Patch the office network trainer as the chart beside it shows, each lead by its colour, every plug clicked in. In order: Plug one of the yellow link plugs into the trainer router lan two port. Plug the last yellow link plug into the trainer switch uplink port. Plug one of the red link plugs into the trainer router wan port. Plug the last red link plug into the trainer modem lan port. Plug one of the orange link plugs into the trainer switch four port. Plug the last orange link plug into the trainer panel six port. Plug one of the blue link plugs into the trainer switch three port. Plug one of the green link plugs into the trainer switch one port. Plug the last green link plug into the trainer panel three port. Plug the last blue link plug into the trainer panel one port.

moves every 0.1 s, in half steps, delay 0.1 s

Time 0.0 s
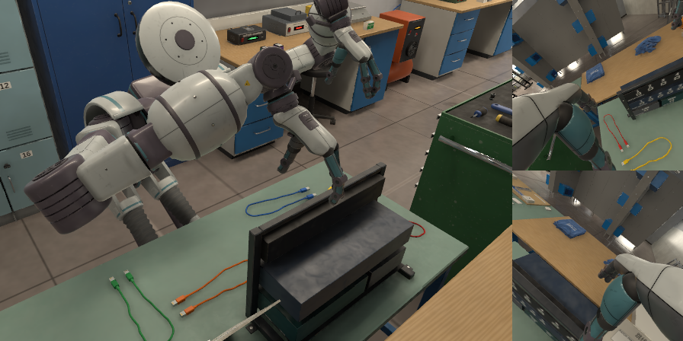C535 R535631432500600500576500436119t521486652i530630654m506630655e420621399 L576622545500600500424500564119t521514652i530370654m506370654e570634656

hold
R500496500 L500498500
R499490501e510508498 L500490500e507500493
R499480501e517510496 L499480501e509496487
R500472500e517504499 L499472501e509488487
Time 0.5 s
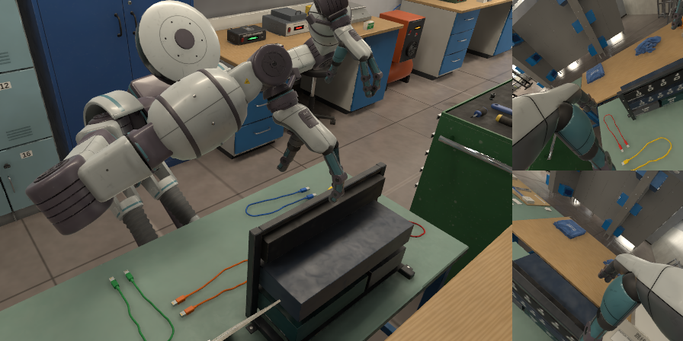C535 R535629432500600500577500436119t521486652i530630654m506630655e422622399 L576620545500600499424501564119t521514652i530370654m506370654e571633655

R500464500e516494501 L499466501e508480488
R499456501e516484503 L499456501e508472485
R499448501499500499500e517478505 L499448499e509468481
R500452500e514478505 L500450500e509470481
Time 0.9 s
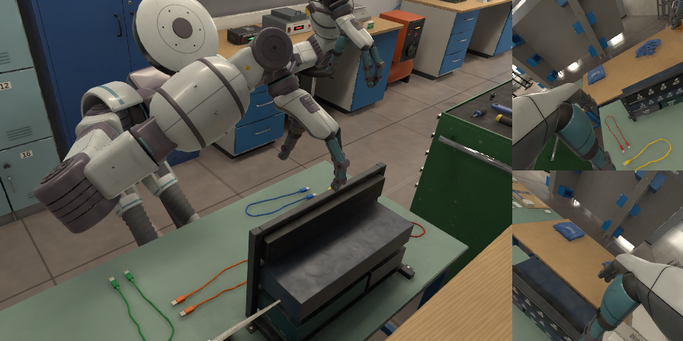C535 R535620432501600500577499436119t521486652i530630654m506630655e425619399 L576611546500600499424501564119t521514652i530370654m506370654e572628652

R500460500e510478504 L500460500e506472487
R500460500e509474505 L500460500e505470491
R500458500e509470505 L500458500499500499500e501466493
R500456500e509468505 L500454500e502466491
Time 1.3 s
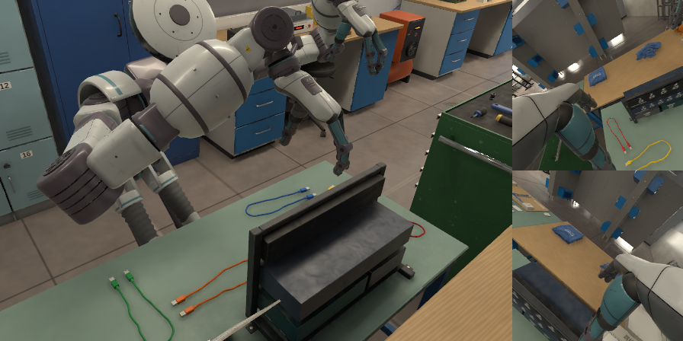C535 R535610432501600500577499436119t521486652i530630654m506630655e427614400 L576602546500600499424501565119t521514652i530370654m506370654e573622650

R499456501e506468505 L500456500e502464491
R500452500e506466505 L500454500e502460491
R500454500e506464505 L497454500e501458493
R500452500e505462507 L497452500e501458493
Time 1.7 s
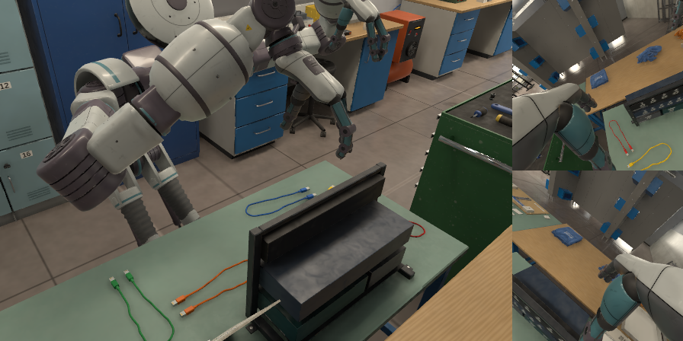C535 R535601432501600500577499436119t521486652i530630654m506630655e428607401 L576592546501600499424501564119t521514652i530370654m506370654e573614648

R499450501e505460507 L499452501e500456494
R499448501e503460508 L500450500e498454496
R499454501e502462507 L500454500e498458496
R500454500e502462507 L500454500e497458497
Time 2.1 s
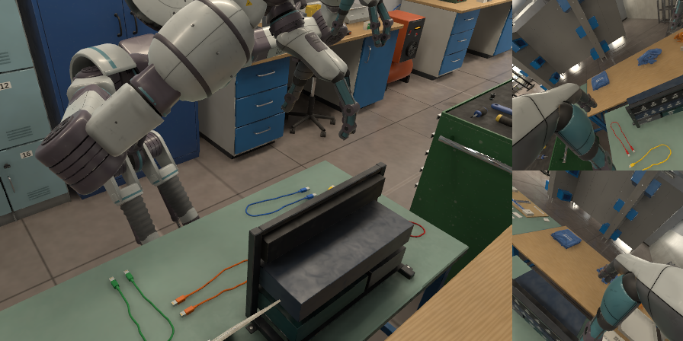C535 R534590433501600500577499436119t521486652i530630654m506630655e429598403 L575582546501600499424501564119t521514652i530370654m506370654e573605647

R500460500499500499500e499466507 L500460500e497462500
R500458500e499464507 L499458501500500497500e499460499
R499456501e498460509 L499456501e494460500
R499458501e498464509 L497458503e494462500
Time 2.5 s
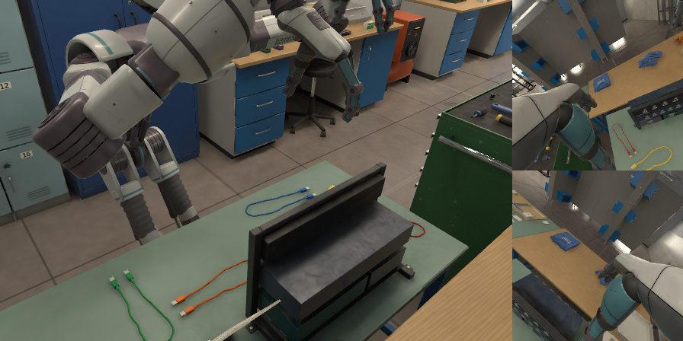C535 R534581433501600499577498436119t521486652i530630654m506630655e429591404 L575573546502600499424502565119t521514652i530370654m506370654e572596647

R499460501e499464510 L499460501e494462500
R500462500e496466510 L499464501e493464502
R500462500e495466512 L499462501e493462502
R499458501e494462513 L499460501e489460503
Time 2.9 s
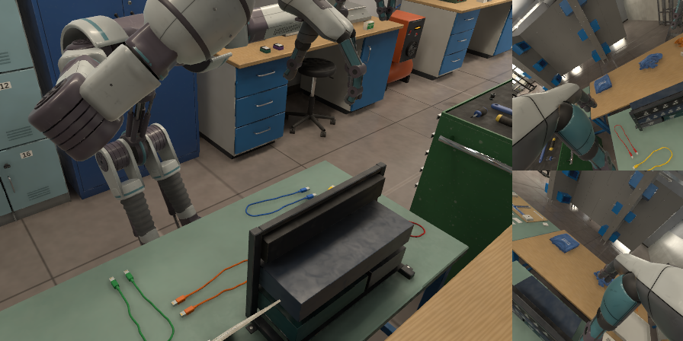C535 R534573433501600499577498436119t521486652i530630654m506630655e428583406 L575565546502600499424502564119t521514652i530370654m506370654e571589647

R499456501e494460516 L500456500e489458503
R499462501e493464517 L500462500e486460504
R500462500e490464520 L500460500e486460504
R501466499e490466523 L501466499e483462504
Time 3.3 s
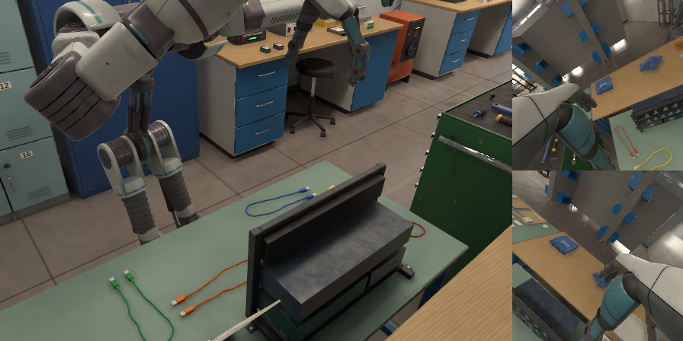C535 R534564433501600499577498436119t521486652i530630654m506630655e427575410 L575556546502600499424502565119t521514652i530370654m506370654e568580647

R503476497e489472525 L503472497500500500500e481466507
R504486496e493484523 L504484496501500501500e483476504
R505498497501500501500e501500517 L505496494e491492495
R507510495e509514508 L508506494501500501500e501508490
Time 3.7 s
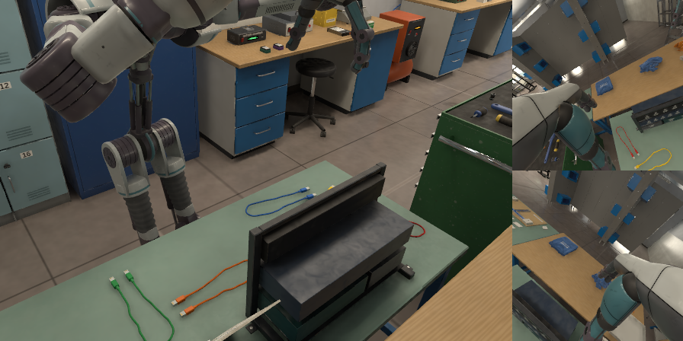C535 R535560433501600500577499436119t521486652i530630654m506630655e426571415 L575552546501600499424501565119t521514652i530370654m506370654e565575648

R505510494e510514501 L507506495
Re504502498
hold
R493490505500500500500
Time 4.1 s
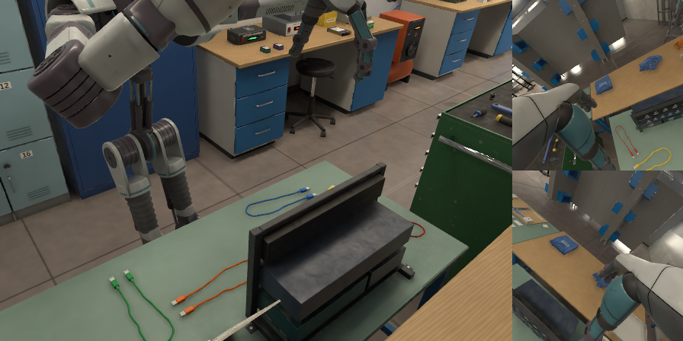C535 R536562431500600500577500436119t521486652i530630654m506630655e427574415 L577554545500600500424500565119t521514652i530370654m506370654e566576646

hold
B500503497
R503498500 B501509492
B502517486
